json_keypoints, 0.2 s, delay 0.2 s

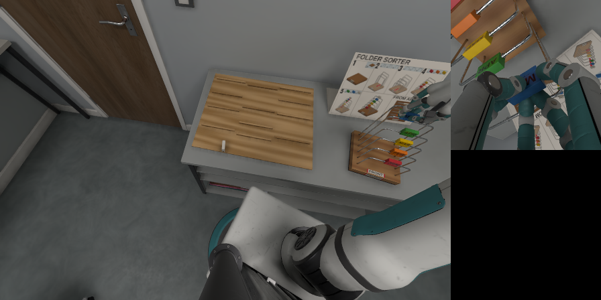R 633 -157 258, 18 4 -98, 97 18 18, 10, tips 0 -13 147, 29 -8 151, 7 11 149, -7 11 148, -27 -8 150. Base. Camera -4 215 765, 37 21 -90, 49 -87 0
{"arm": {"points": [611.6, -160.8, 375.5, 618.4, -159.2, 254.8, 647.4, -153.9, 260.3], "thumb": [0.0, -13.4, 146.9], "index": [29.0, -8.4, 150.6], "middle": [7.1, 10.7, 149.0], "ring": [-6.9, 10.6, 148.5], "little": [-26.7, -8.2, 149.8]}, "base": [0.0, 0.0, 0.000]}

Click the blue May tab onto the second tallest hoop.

{"arm": {"points": [630.2, -198.8, 369.5, 644.7, -198.3, 250.0, 664.0, -195.0, 254.0], "thumb": [0.0, 1.7, 137.6], "index": [16.7, -5.5, 146.7], "middle": [2.1, -0.6, 142.6], "ring": [-0.2, -2.7, 140.2], "little": [-15.4, -4.9, 145.7]}, "base": [0.0, -0.1, 0.000]}
